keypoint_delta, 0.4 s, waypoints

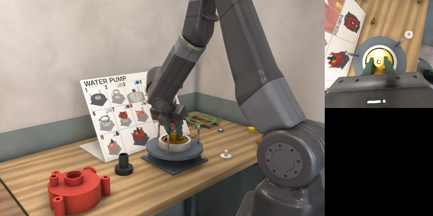R 48 381 1010, 25 87 43, 87 -1 -49, 29. Base. Camera 484, 0 28 96, 100 -1 0

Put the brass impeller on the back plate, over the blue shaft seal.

R501499500481500511517500490
